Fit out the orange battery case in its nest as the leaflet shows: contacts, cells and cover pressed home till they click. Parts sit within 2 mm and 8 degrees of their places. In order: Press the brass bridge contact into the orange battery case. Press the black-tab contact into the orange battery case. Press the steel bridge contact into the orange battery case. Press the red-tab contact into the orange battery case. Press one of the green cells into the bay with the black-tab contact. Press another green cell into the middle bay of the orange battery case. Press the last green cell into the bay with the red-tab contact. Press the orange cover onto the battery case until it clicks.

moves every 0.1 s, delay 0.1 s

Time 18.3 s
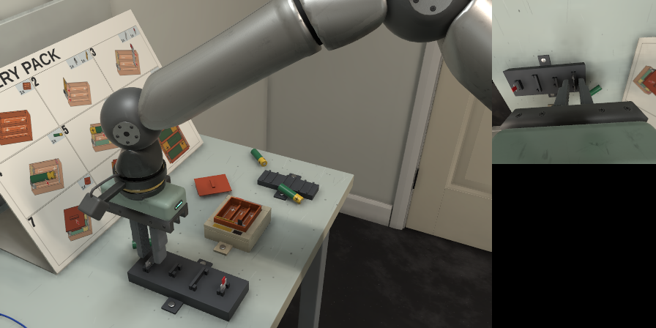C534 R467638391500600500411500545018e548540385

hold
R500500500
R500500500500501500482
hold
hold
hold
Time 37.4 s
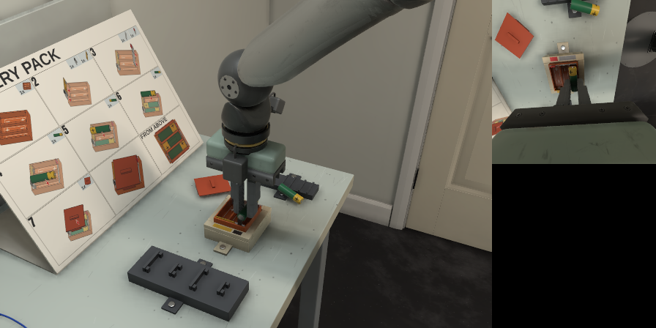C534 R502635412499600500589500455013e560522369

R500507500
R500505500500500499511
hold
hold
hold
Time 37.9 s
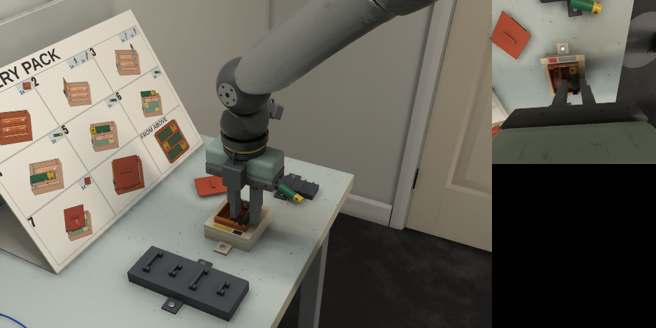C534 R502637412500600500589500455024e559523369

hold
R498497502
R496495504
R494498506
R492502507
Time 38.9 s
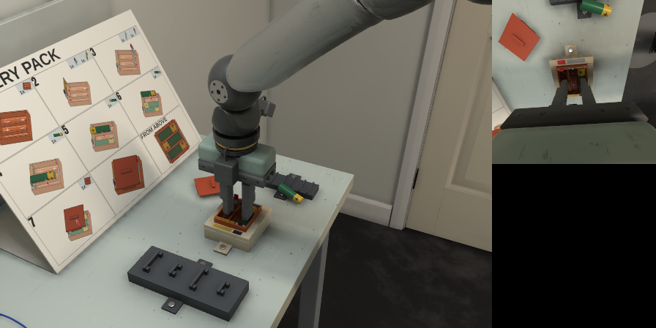C534 R499637414500600500589500455024e557525371

hold
hold
R500504500
R500497501500499501500
R502489509500496501500
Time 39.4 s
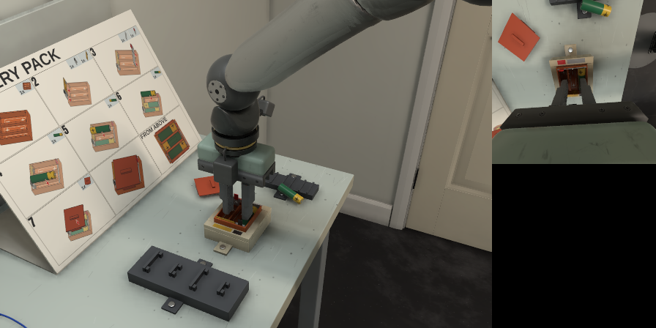C534 R499637415501600499589499455024e557525371

R504483520501491501500
R506486536501485501500
R509492549500479500500
R511497558499477500500
R511499560500477500500
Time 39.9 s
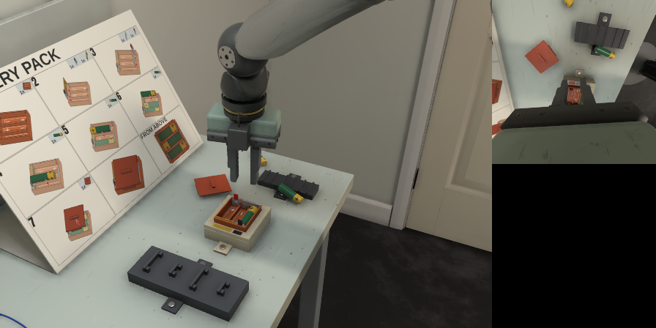C534 R503631436500600500599500484024e560526383

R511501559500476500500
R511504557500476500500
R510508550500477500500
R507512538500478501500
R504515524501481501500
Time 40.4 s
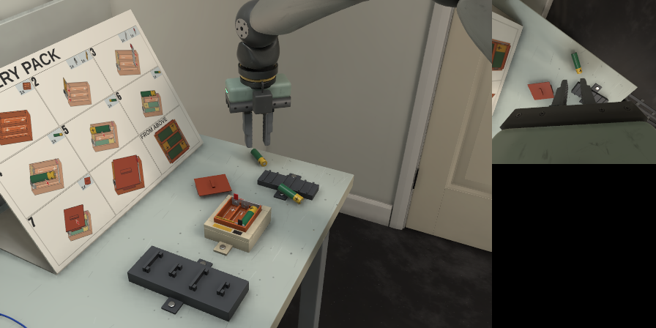C534 R509634464500600499596500528024e562537402

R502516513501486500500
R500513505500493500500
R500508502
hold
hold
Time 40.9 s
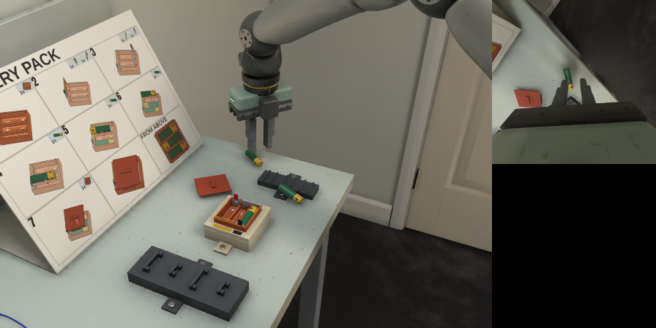C534 R509640467500600499591500540024e561540406

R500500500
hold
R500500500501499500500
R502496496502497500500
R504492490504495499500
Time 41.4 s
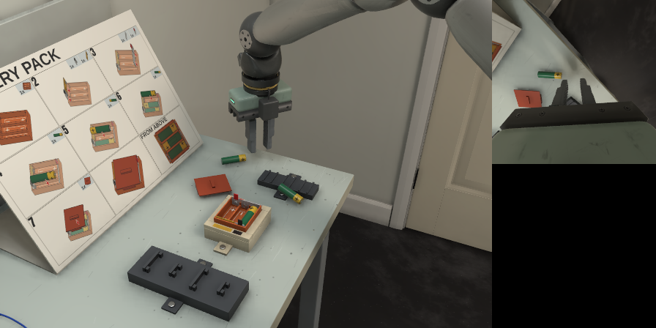C534 R510639467500600501591500542024e562539405

R507491478508492498500
R510492465510488498500
R514493456511487497500
R516496454511487496500
R514498458511487496500
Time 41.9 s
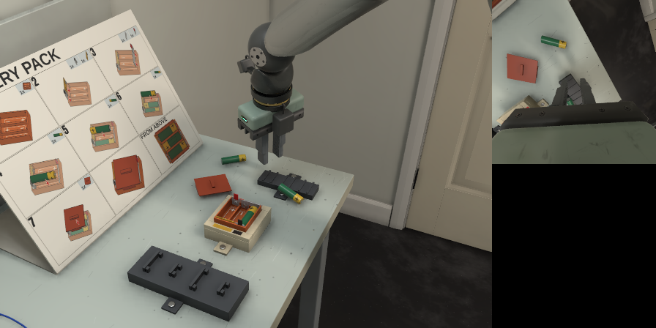C534 R515636448502598519580486559024e565523385

R512500467510488496500
R509504477508490496500
R507506485506493496500
R504506494503496498500
R502505499501499499500
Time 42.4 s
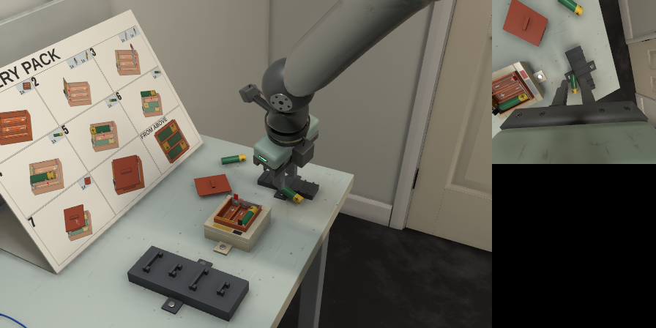C534 R520637436504594533568473569024e566519373

R501504501
hold
hold
R501507502
R502514503
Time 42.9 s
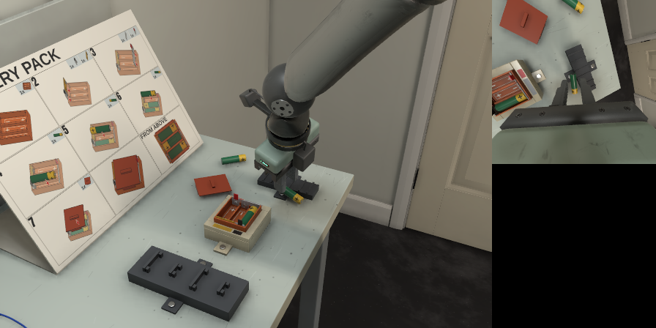C534 R520639437504594533568473568024e564520373

R502514502
R502509501
R501504501
R501502501
hold
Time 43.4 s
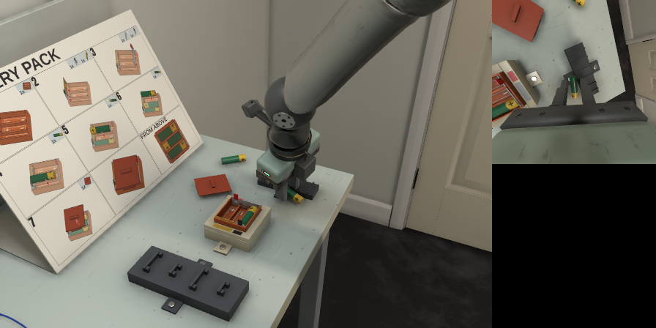C534 R521644437504594533568473568024e562522375

R500500500499500500476
hold
hold
hold
hold
hold
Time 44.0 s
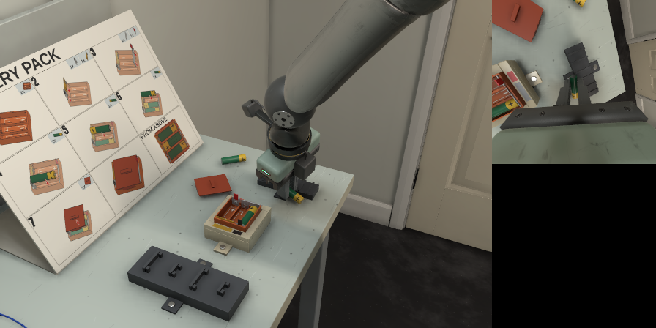C534 R521644438505595532568473569013e562522375

R498493498500501500500
R495486495499505502500
R489480489496517506500e509493498
R482479483493529509500e507494497
R477482478492537510500e501498495
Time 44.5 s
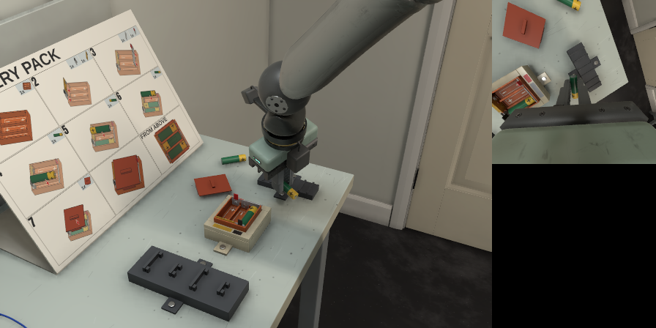C534 R517637434504596528581480556013e565520374

R474487475491540510500e496502494
R473492475490541509500
R474494475490542508500
R478498479490541506500
R483501484491536504500
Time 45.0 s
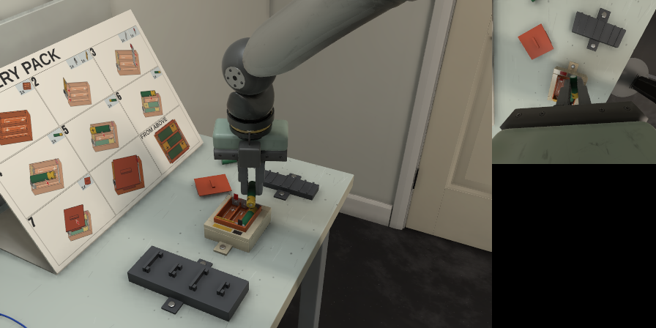C534 R502632420501600506597500477013e561522371

R490504492494523502500
R497506497497511501500
R500506500
R500505500
R500503499500500500500
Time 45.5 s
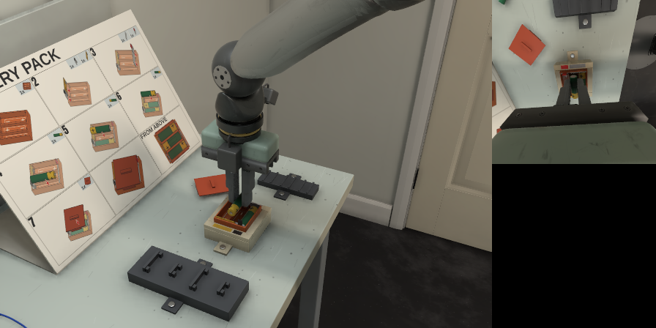C534 R500634418500600500589500455013e558524371

hold
hold
hold
R500504500
R500507499
R500507499
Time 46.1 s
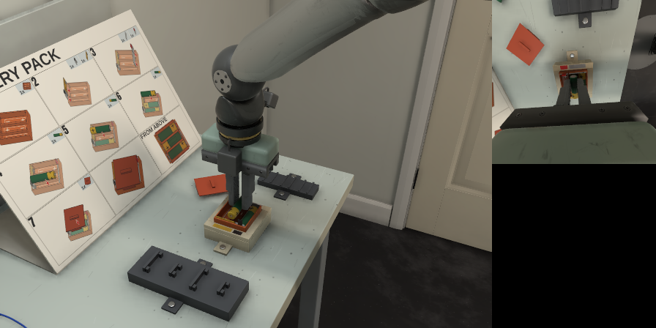C534 R500636418500600500589500455013e558524371

R500504500500500500515
hold
hold
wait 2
R498497501
R495495501
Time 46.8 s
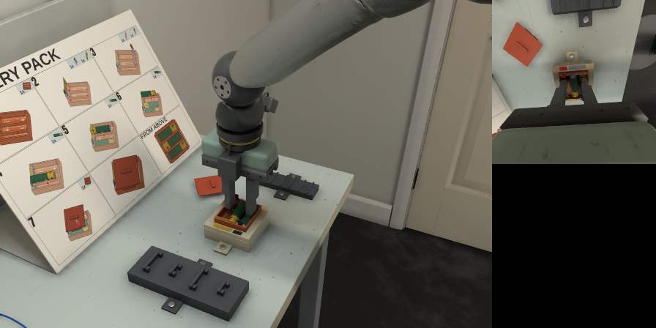C534 R500637417500600500589500455028e557525372

R490497502
R488502503
R492506502
R497509501
R497513501
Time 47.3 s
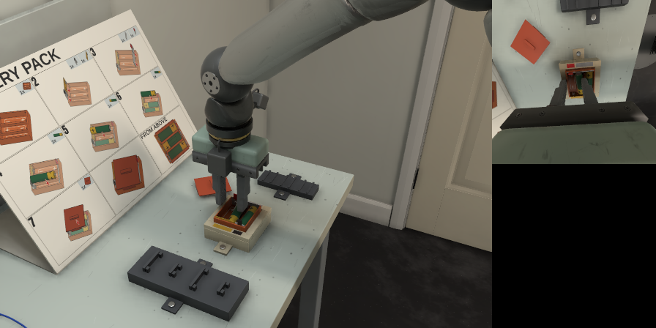C534 R496636418501600500589499455029e555527372

R497515501
R497516501
hold
hold
hold
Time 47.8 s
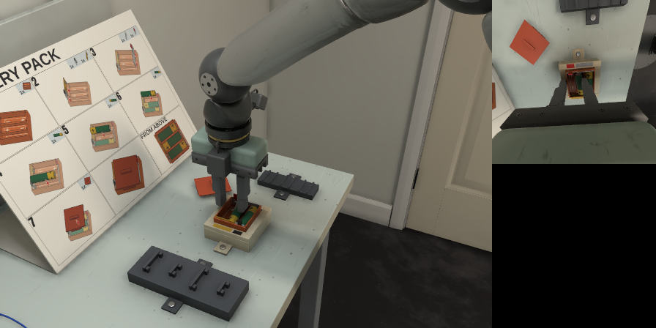C534 R496637418502600500589498455030e554528372

R496517501
R495517501
R495518501
hold
hold
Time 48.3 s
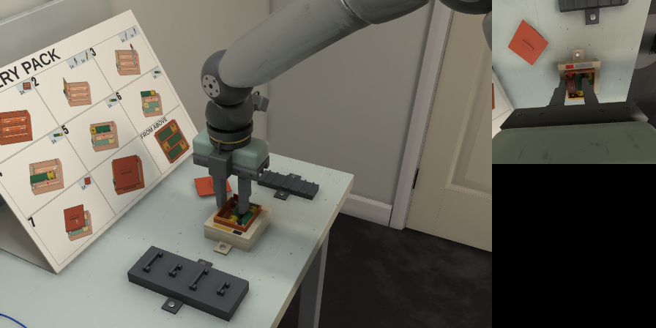C534 R497637418501600500589499455030e554528373

R495520501
R495522501
R495523501
hold
hold
R498511501
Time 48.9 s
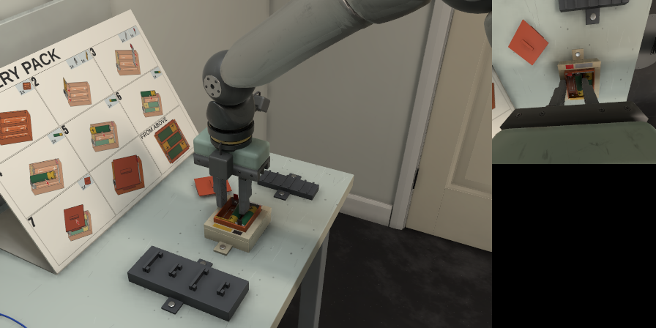C534 R497637418500600500589500455030e554528373

R500501500
R501496499
R501492499
R503492497
R505495495
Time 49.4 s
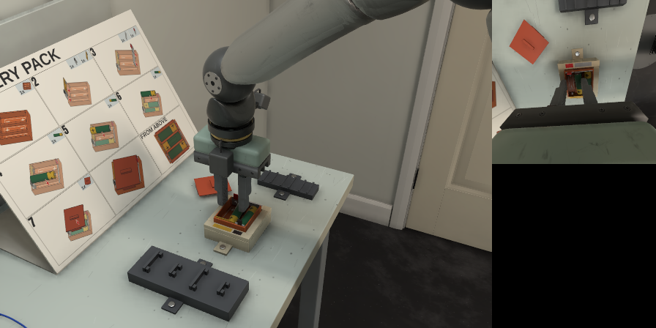C534 R497635418500600500589500455028e556526372

R504497495
R503498497
R502500498
hold
hold
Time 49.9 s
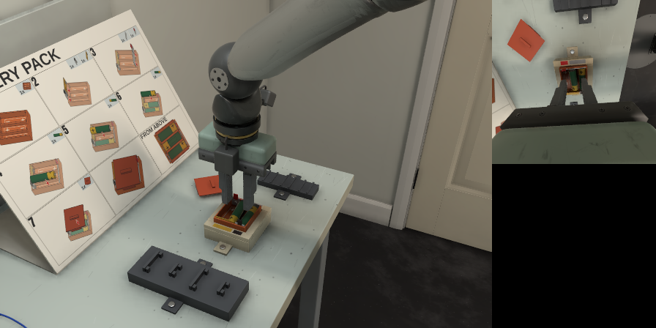C534 R499633416500600500589500455028e558524370

hold
R501505503
R502509504
R502509503
R501505502
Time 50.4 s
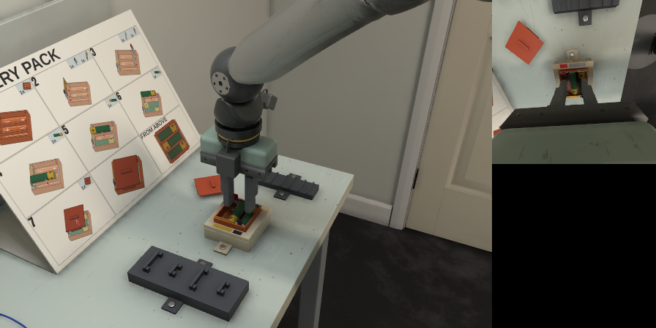C534 R500636417500600500589500455028e557525371

R500503501
hold
hold
R500500500500500500472
hold
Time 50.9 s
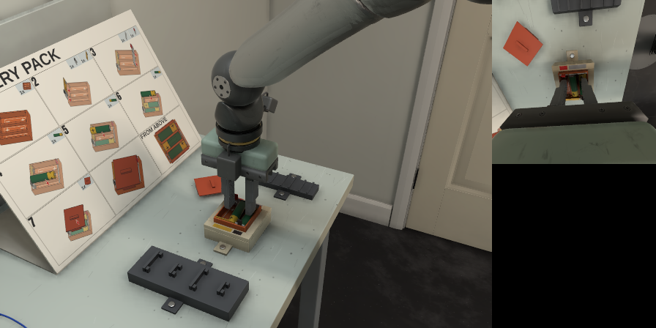C534 R500637417500600500589500455026e557525372

hold
hold
hold
R500503500
R500506500
R500508500
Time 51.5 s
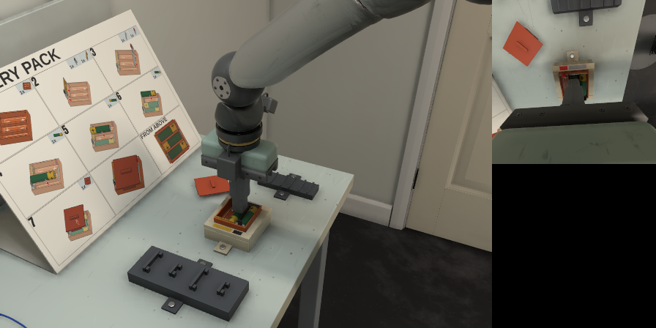C534 R500637417500600500589500455000e557525372

R500511500
R500512500
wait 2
R500506500
R500498501500501499524
R500489504500503500500
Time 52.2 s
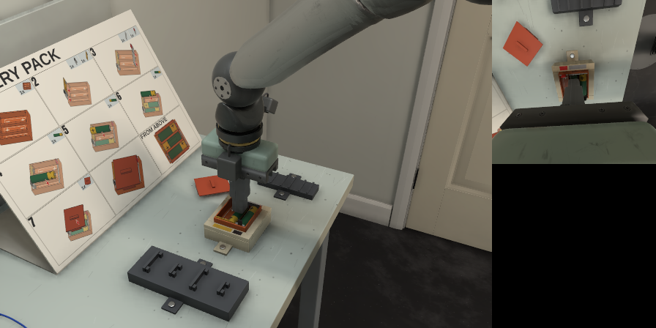C534 R500637417500600500589500455000e557525372

R499481510500506500500
R498480521500511500500
R497485532500515500500
R497490543500518500500
R496495551500519500500
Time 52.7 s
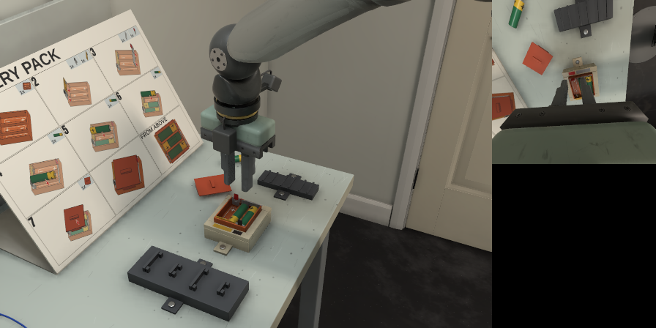C534 R499629429500600500579500438024e556527376

R496499555500519500500
R496502554500519500500
R496506549501519500500
R497510542501520501500
R498515532500519501500
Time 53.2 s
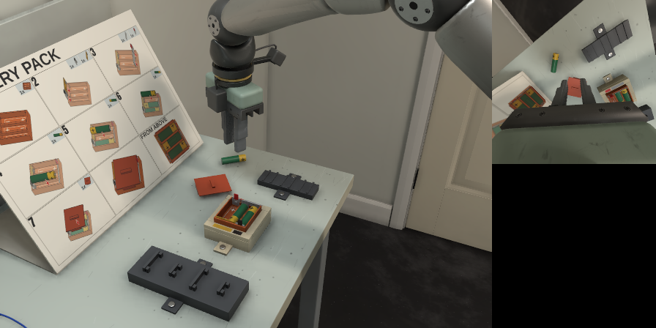C534 R497630457501600500551500414024e549542391

R498518524500518500500
R498519514500514500500
R499516506501509500500
R500511502
R500507500
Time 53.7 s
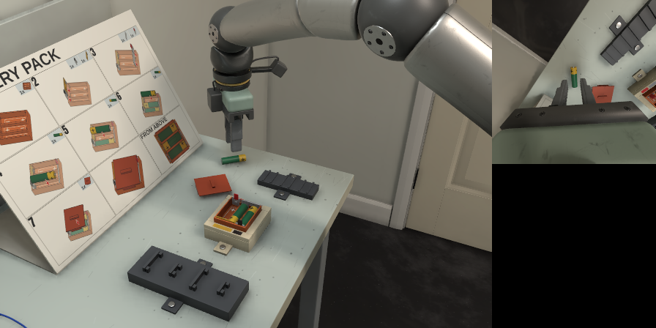C534 R496638466500600500527500404024e546550396

R500504500
hold
hold
hold
R500507499
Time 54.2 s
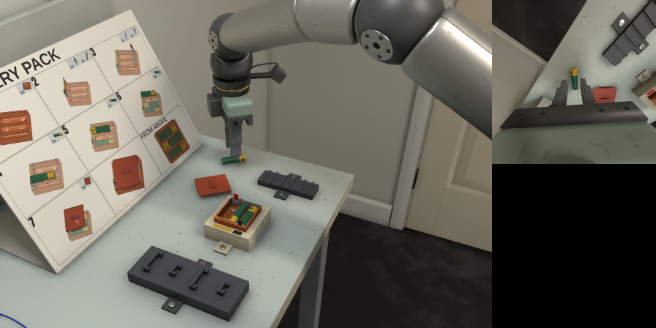C534 R496640466500600500527500404024e546551396

R500514499
R500514499
R500508500
R500504500
hold
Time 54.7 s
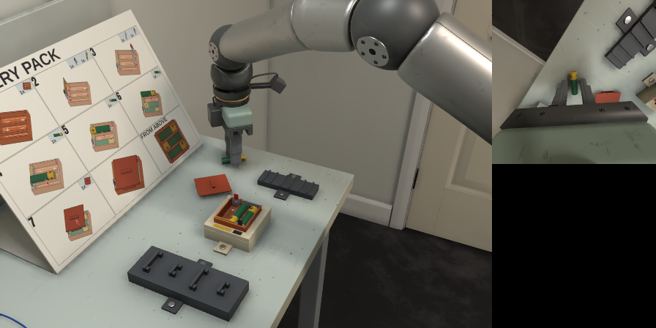C534 R496645465500600500527500404024e545553397

hold
R500500500500500501476
hold
hold
hold
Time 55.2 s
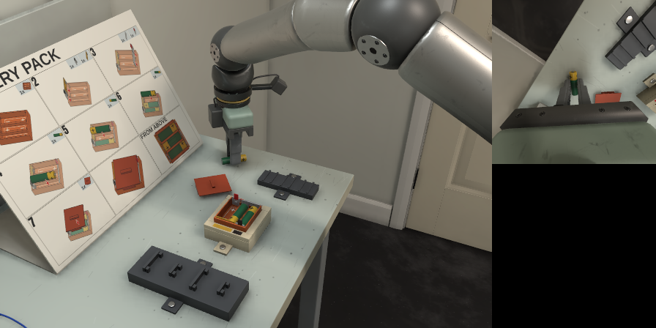C534 R496645465500600500527500404013e545552397

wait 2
R500493499
R500485496500498500500
R500480486500491500500
R500481474499485499500
R499482459500481499500
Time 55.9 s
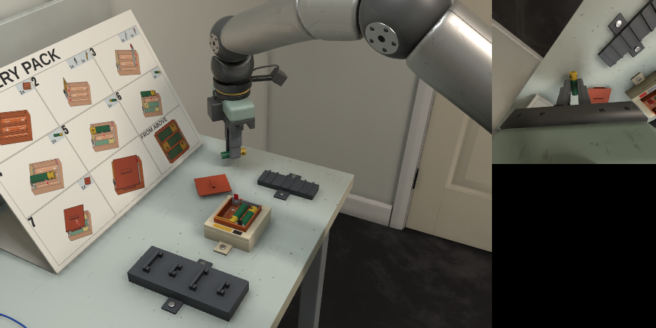C534 R496639461499600500536500407013e547548395

R499485447500478500500
R499488441500477500500
R499491441499478499500
R499494446499478499500
R500496454500478500500
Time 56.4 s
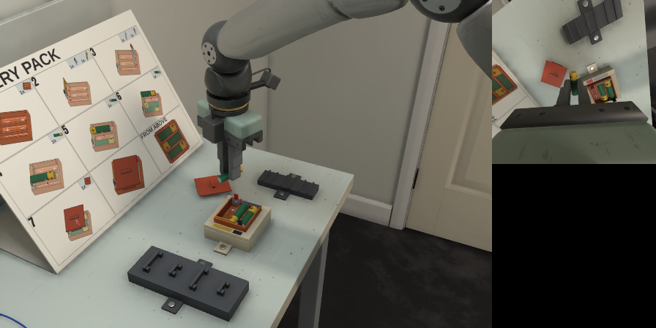C534 R495632432500600500571500429013e552532378

R500498466500480500500
R499501477499482500500
R499505488499488500500
R500507496500495500500
R500506499
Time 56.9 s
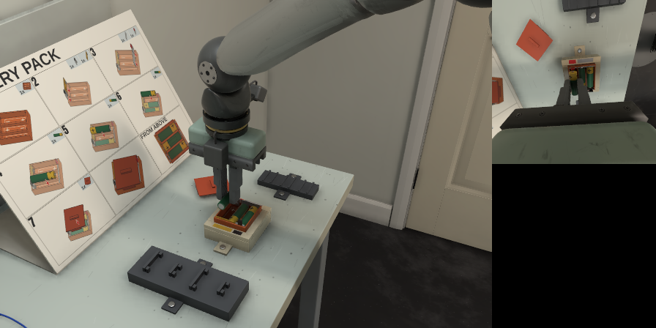C534 R495633418500600500589500455013e556526372

R500504500
hold
hold
hold
R500504500
R500508500
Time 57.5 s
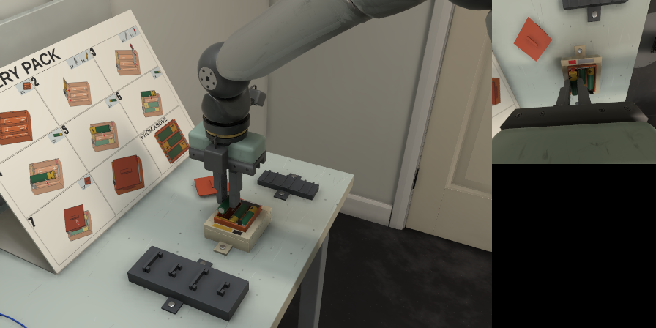C534 R495635418500600500589500455013e555527372

R500507500
R500504500500500500511
hold
hold
R498497501
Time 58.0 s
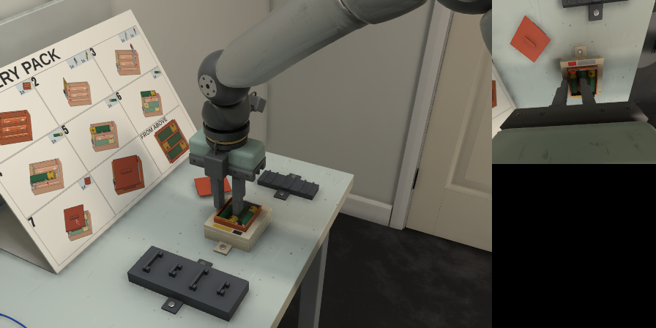C534 R495637418500600500589500455024e554528372

R495495502
R492498504
R491502505
R494506503
R497508501
